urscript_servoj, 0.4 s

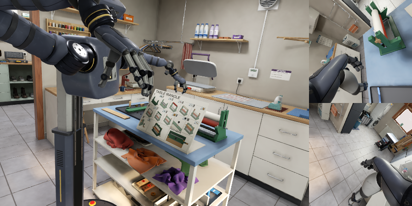R joints 41 119 -26 120 108 -59 17, 392 -444 416, 0 0 -100, 100 0 0, 96, tips 15 -12 123, 21 106 124, 4 106 125, -13 107 122, -28 104 102. L joints 73 109 -83 96 95 -41 -25, 386 654 231, 1 25 -97, -99 12 2, 39, tips 15 -20 124, 24 -74 125, 6 -74 125, -10 -41 65, -21 -38 59. Torso joints 812. Base. Camera 579 -873 499, -24 94 -24, 96 27 10
servoj([0.7111, 2.0749, -0.4565, 2.0857, 1.8799, -1.0223, 0.2919]) # right
rq_move(0) # right
set_thumb([0.015, -0.012, 0.123]) # right
set_index([0.021, 0.106, 0.124]) # right
set_middle([0.004, 0.106, 0.125]) # right
set_ring([-0.013, 0.107, 0.122]) # right
set_little([-0.028, 0.104, 0.102]) # right
servoj([1.2659, 1.8963, -1.4550, 1.6756, 1.6579, -0.7169, -0.4294]) # left
rq_move(150) # left
set_thumb([0.015, -0.020, 0.124]) # left
set_index([0.024, -0.074, 0.125]) # left
set_middle([0.006, -0.074, 0.125]) # left
set_ring([-0.010, -0.041, 0.065]) # left
set_little([-0.021, -0.038, 0.059]) # left
set_torso([0.812])
set_base([0.000, 0.000, 0.0000])

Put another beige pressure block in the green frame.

servoj([0.7121, 2.0746, -0.4618, 2.0886, 1.8762, -1.0180, 0.2935]) # right
servoj([1.2128, 2.0869, -1.6406, 1.7847, 1.2847, -0.5440, 0.0646]) # left
rq_move(149) # left
set_index([0.024, -0.073, 0.125]) # left
set_middle([0.006, -0.075, 0.125]) # left
set_ring([-0.010, -0.040, 0.066]) # left
set_little([-0.021, -0.039, 0.060]) # left
set_torso([0.813])
set_base([0.000, 0.000, -0.0001])
